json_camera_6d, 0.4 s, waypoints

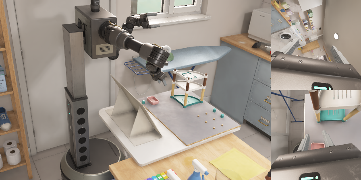R 188 -50 2081, 37 58 73, 66 39 -65, 44. L 162 -520 2217, 96 -3 -27, -25 -52 -82, 110. Base. Camera 2010, 4 -87 -48
{"right": {"position": [0.188, -0.050, 2.081], "rotation": [0.653, -0.720, 0.235, 0.659, 0.386, -0.646], "gripper": 0.044}, "left": {"position": [0.162, -0.520, 2.217], "rotation": [0.112, -0.855, 0.507, -0.249, -0.518, -0.818], "gripper": 0.110}, "base": [0.000, 0.000, 0.000]}

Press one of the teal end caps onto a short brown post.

{"right": {"position": [0.058, 0.049, 2.079], "rotation": [0.378, -0.865, 0.328, 0.893, 0.248, -0.375], "gripper": 0.044}, "left": {"position": [0.163, -0.520, 2.218], "rotation": [0.111, -0.854, 0.508, -0.248, -0.518, -0.818], "gripper": 0.110}, "base": [0.000, 0.000, 0.000]}
